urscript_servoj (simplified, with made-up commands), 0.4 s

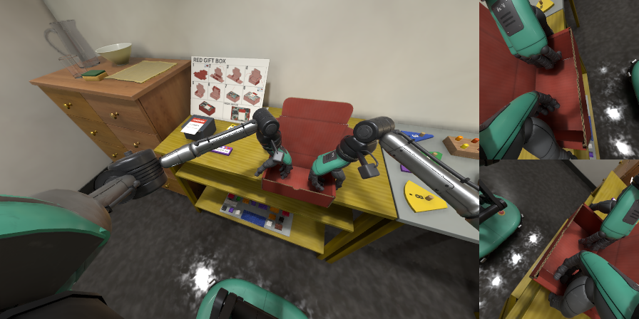R joints 66 28 -58 87 69 -89 -44, 519 -93 764, 0 -37 -93, -2 93 -37, 23, tips 16 29 124, 21 65 125, 4 67 124, -13 64 121, -27 66 109. L joints 64 32 -60 93 61 -83 -10, 514 91 755, -17 32 -93, -46 81 36, 89, tips 15 5 124, 21 -98 126, 4 -99 125, -13 -99 121, -28 -98 105. Torso joints 180. Base. Camera 166 33 1223, 60 30 -74, 37 -92 -8
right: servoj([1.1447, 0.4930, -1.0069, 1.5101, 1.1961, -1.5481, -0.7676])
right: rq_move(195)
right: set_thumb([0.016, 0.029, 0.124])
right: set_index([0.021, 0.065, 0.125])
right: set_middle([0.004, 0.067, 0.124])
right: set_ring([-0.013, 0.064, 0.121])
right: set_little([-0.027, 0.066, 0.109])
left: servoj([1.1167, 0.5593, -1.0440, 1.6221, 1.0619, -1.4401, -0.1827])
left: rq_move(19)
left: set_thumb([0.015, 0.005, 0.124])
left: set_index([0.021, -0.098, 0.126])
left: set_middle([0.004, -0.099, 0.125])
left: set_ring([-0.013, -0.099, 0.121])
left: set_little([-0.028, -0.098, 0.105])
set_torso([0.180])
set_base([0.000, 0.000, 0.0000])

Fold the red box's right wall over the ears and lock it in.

right: servoj([1.1088, 0.5288, -0.9692, 1.5255, 1.2262, -1.5003, -0.7974])
right: rq_move(241)
right: set_thumb([0.016, 0.051, 0.116])
right: set_index([0.020, 0.051, 0.121])
right: set_middle([0.004, 0.062, 0.122])
right: set_ring([-0.013, 0.062, 0.120])
right: set_little([-0.027, 0.064, 0.109])
left: servoj([1.1203, 0.5439, -1.0616, 1.5904, 1.0613, -1.4602, -0.1910])
left: rq_move(14)
left: set_thumb([0.015, 0.004, 0.124])
left: set_index([0.022, -0.100, 0.125])
left: set_middle([0.004, -0.102, 0.127])
left: set_ring([-0.013, -0.098, 0.121])
set_torso([0.179])
